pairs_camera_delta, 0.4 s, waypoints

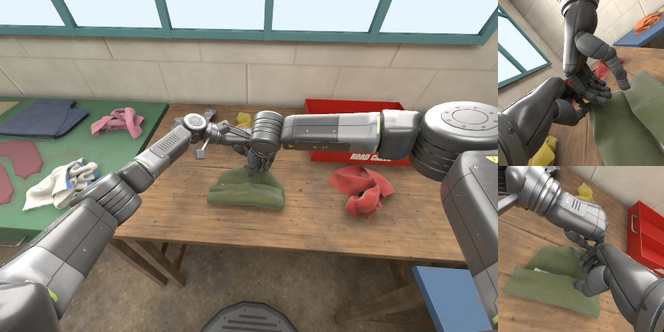R 9 17 643, -19 78 60, 21 -56 80, 25, tips 15 29 124, 21 72 123, 4 65 125, -12 65 122, -27 67 110. L 26 -34 701, 55 55 63, -84 38 40, 0, tips 14 -42 123, 17 -57 124, 7 -45 62, -10 -43 56, -22 -42 51. Base. Head 4 46. Camera 1378, 0 -66 -75

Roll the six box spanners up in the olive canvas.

R: position x=-6 y=-11 z=-41 rotation rx=+14.3 ry=+5.2 rz=-5.2 grip=-3 thumb thumb_x=+0 thumb_y=+1 thumb_z=+0 index index_x=+0 index_y=-4 index_z=+2 middle middle_x=+0 middle_y=-1 middle_z=+0 ring ring_x=+0 ring_y=-1 ring_z=+0 little little_x=+0 little_y=-1 little_z=+0 | L: position x=+0 y=+0 z=+0 rotation rx=+0.1 ry=+0.0 rz=+0.0 thumb thumb_x=+3 thumb_y=-10 thumb_z=-3 index index_x=+1 index_y=+9 index_z=-3 middle middle_x=+0 middle_y=+0 middle_z=+1 ring ring_x=+0 ring_y=+0 ring_z=+0 little little_x=+0 little_y=+0 little_z=+0 | base forward=+0 left=+0 turn_left=+0.0 | head pan=+0.1 tilt=+0.0
